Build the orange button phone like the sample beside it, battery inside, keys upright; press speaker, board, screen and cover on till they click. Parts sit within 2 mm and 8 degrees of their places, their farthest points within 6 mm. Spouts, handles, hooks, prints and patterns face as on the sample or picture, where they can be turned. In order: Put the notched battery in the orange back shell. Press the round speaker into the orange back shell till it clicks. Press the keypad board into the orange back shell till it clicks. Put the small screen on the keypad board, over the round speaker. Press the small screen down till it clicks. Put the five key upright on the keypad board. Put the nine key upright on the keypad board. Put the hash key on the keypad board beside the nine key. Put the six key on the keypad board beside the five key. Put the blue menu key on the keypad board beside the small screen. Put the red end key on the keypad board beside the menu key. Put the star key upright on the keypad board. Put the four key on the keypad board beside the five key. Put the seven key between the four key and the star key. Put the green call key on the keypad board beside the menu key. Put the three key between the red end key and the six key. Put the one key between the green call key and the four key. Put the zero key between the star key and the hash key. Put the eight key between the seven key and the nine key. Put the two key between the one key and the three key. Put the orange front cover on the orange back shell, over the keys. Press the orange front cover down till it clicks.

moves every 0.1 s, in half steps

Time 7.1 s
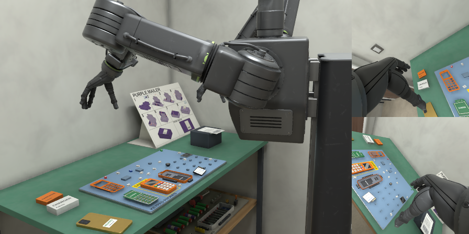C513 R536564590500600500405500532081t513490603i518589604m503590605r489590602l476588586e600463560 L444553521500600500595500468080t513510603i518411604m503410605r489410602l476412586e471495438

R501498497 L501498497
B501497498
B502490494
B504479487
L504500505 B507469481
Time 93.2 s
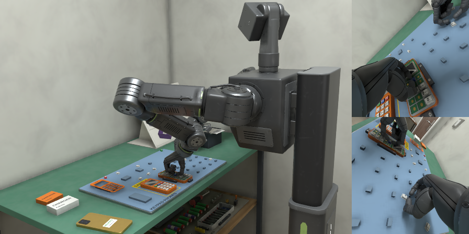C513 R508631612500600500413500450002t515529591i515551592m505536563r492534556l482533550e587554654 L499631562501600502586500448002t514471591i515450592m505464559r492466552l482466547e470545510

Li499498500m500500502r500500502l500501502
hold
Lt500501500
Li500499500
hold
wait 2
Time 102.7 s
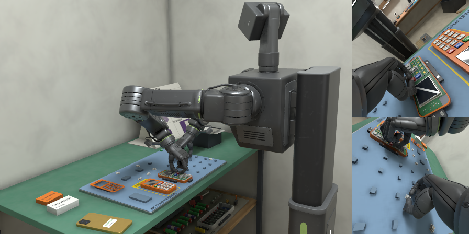C513 R509633611500600500413500451002t515529591i515551592m505536563r492534556l482533550e587555654 L502631566501600500414501552000t515469591i516452592m505463558r492466552l482466547e472551518

Rt500505500i501495500 Li500501500
Ri501495500 Lt500501500i500499500
Rt500501500i501494499 Lt500501500i500498500
Rt500501498i500497498m500500499r500500499l500500499 Lt500503500i500497499
Rm500500498r500500498l500500498 Lt500503500i500497500m500500501r500500501l500500501
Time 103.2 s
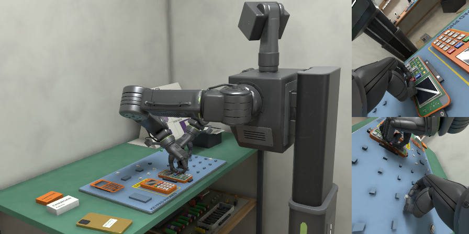C513 R508633611500600500413500451000t514530591i516547592m505536562r492534555l482533550e586555654 L502631566501600500414501552002t515471590i516450591m505463558r492466552l482466547e472551518

Ri500499498
Rm500500498r500500498l501500498 Li499499500m500500502r500500502
Lm500500502l500500501
hold
Rm500501498r500501499l500501499
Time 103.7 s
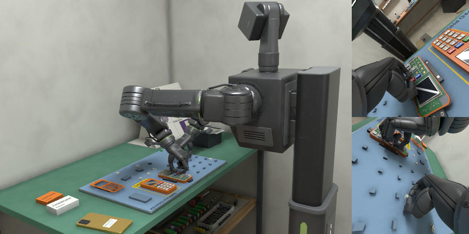C513 R508633611500600500413500451000t514530590i516547592m505536560r492534553l482533547e586555654 L502631566501600500414501552004t514473590i515448591m505463561r492466554l482466548e472551518

hold
Ll500501501
Lr500501501
Lm500500501
R501496497 L501498497
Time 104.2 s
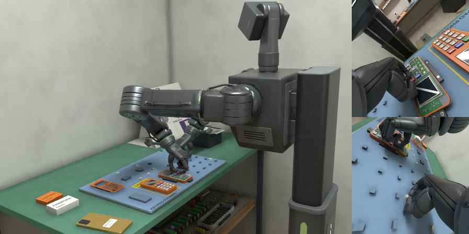C513 R508633611500600500413500451000t514530590i516547592m505537558r492534552l482534547e586555654 L502631566501600500414501552004t514473590i515448591m505463561r492466555l482467549e472551518

R501488497 L501490497l501500500
R501482497 L499482498504498500500m500500501r500500501l501500501
L494478501515488499500t500498499i500502499m500500499r500500499l501500500
L488480503529476502500t500501500i500500501m500500501r500500501l500500501e484486443
R503496496e496494500 L481480507547458507500t500498499i500502499m500500499r500500499l500500499e479480408
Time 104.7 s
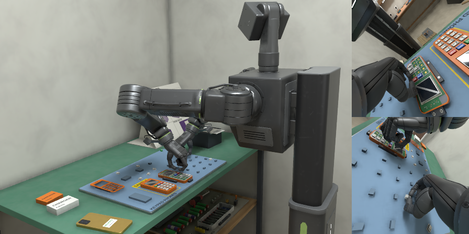C513 R508631611500600500413500451000t514530590i516547592m505537558r492534552l482534547e587554654 L501628567500600509411495545003t515472590i515449592m506463562r492467555l482467550e470549514

Re495494498 L476480509561442511500i500501500m500500499r500499498l500500498e481478379
L470480512567430520500m500500497r500500498e487474374
R501498497 L469482514565424525500t500499500i500501500r500500498e495474392
L469484519557422526500t500501501i500500501m500500502r500500502l500500502e500482416
L473486524547424524500r500500502l500500502e501500442
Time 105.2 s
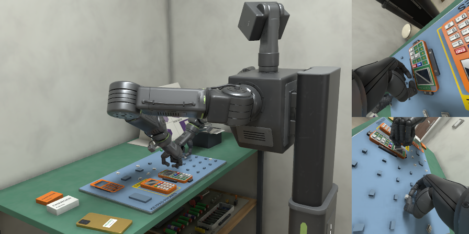C513 R508631610500600500413500451000t514530590i516547592m505537558r492534552l482534547e587553654 L493625571471586542404472491001t515471590i515450592m506463560r492466554l482467549e467544492

L475488527534424520500m500500502e501524469
L474490530522424514500m500500501
L470494534509420505500
L463498535501418493500
L462502536492418479500
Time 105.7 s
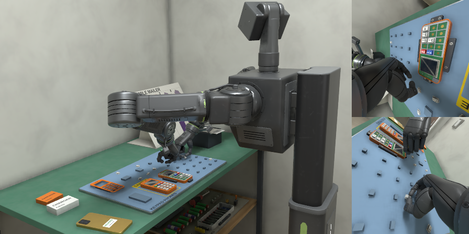C513 R508631610500600500413500451000t514530590i516547592m505537558r492534552l482534547e587553654 L486623577447581526425470441002t514472590i515450592m506464562r492466555l482467550e467550489

R501496493500502500500 L459506535489420463500
R502480472500514500500 L457508531489420448500
R503468445500530500500t501503499 L455512530493422437500
R502466411502550499500 L456520525499426432500
R501472380500568500500 L459526521507434435500
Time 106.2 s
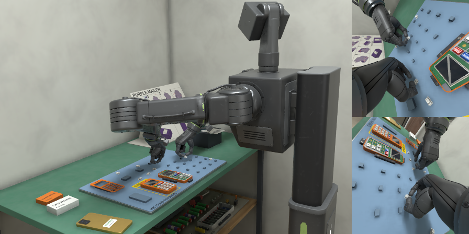C513 R509627601502600501406502467000t515531590i516548592m505537558r492534552l482534547e585555654 L478627583476597498459488410002t514472590i515450592m506464562r492466555l482467550e467556494

R498478359501582502500 L466526516509446445500
R495482348500590504500e358566428 L474524510510460460500
R495488339498592505500e306502388 L485518505509476476500e503520496
R497496338497590504500e266394327 L494512501e501508497
R501504352502586504500e276336272 L500506500503496496500
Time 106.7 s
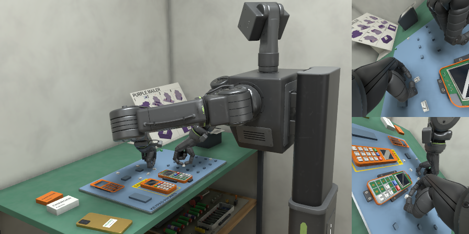C513 R508625569502600498403502526000t515531590i516548592m505537558r492534552l482534547e555561638 L475631585500600500479500402002t514472590i515450592m506464562r492466555l482467550e468562493

R502512373505580502500e326338252
R504514401506566504500e393390281
R505516427504550503500e441438333
R506514455501530502500
R503510479
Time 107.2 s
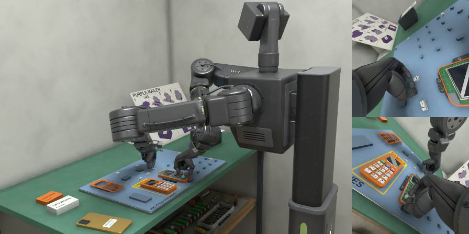C513 R507628552500600500420500560000t515531590i516548592m505537558r492534552l482534547e530539599 L475631585500600500479500402002t514472590i515450592m506464562r492466555l482467550e468562493

hold
hold
L502498499
hold
hold
R503500501
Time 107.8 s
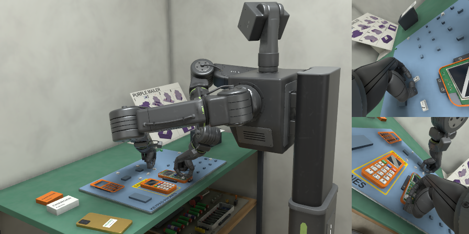C513 R507629552500600500421500561000t515531590i516548592m505537558r492534552l482534547e529539597 L475631585500600500479500402002t514472590i515450592m506464562r492466555l482467550e468562493

hold
hold
R504500503 L505498502
hold
R504500503
hold
R503500501
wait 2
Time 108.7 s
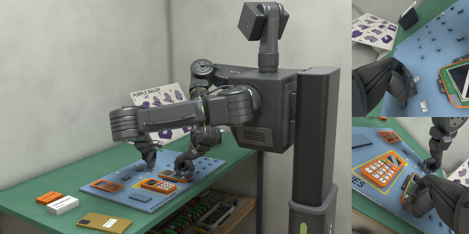C513 R507629552500600500421500561000t515531590i516548592m505537558r492534552l482534547e529540597 L475631585500600500479500402002t514472590i515450592m506464562r492466555l482467550e468562493

R504502500494498505500 L509504500
R505504502487496510500e506520531 L514508498
R506506504483494515500 L516510497
R506506504483494517500e508528545 L511508499
R506506504488496512500
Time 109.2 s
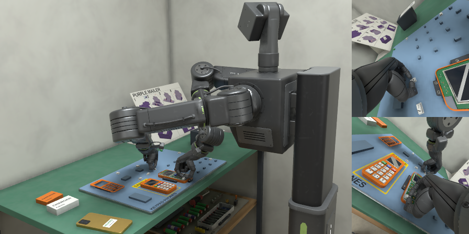C513 R508630552494600492419499559000t515531590i516548592m505537558r492534552l482534547e530542602 L477633585500600500479500402002t514472590i515450592m506464562r492466555l482467550e468563493

R505506502
R503506501
R502502499498500501500
hold
Rt501501500i500499500 Lt500497500i500503500
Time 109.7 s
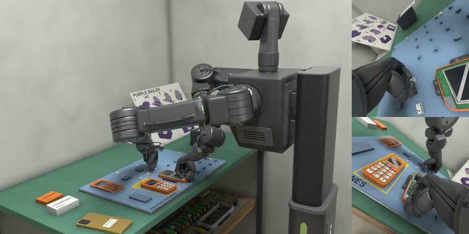C513 R508631552491599489419499558000t515531590i516548592m505537558r492534552l482534547e531545604 L477633585500600500479500402002t514472590i515450592m506464562r492466555l482467550e468562493

R503500501t500501500 Lt500495500i501506500
Rt500499500i500501500
Rt500498500i500502500 Lt500499500
Rt500497500i500503500 Lt500499498i500503497m500500499
Ri500503500m500500501r500500501 Lt501498498m500500498r500500498l500500498
